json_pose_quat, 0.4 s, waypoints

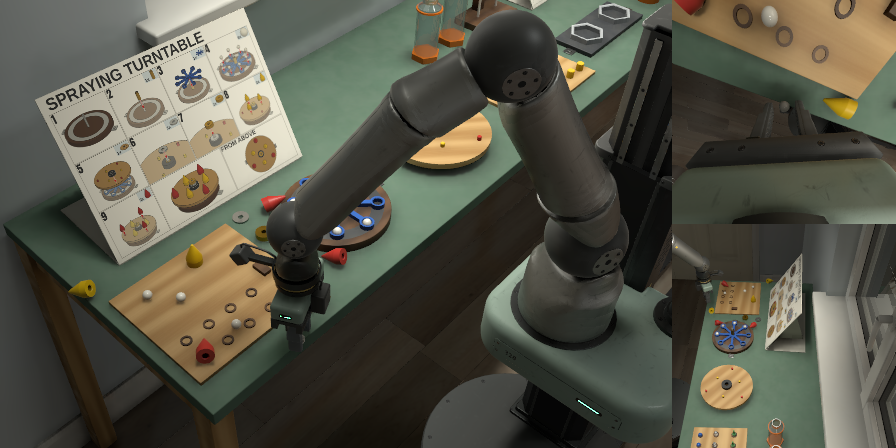R 366 -266 22, 0 0 -100, -89 -46 0, 31. Camera 882 282 978, -53 -49 -69, -68 73 1
{"arm": {"position": [0.366, -0.266, 0.022], "rotation": [0.001, 0.853, -0.521, -0.001], "gripper": 0.031}}

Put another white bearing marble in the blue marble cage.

{"arm": {"position": [0.366, -0.266, 0.017], "rotation": [0.000, 0.853, -0.521, 0.000]}}
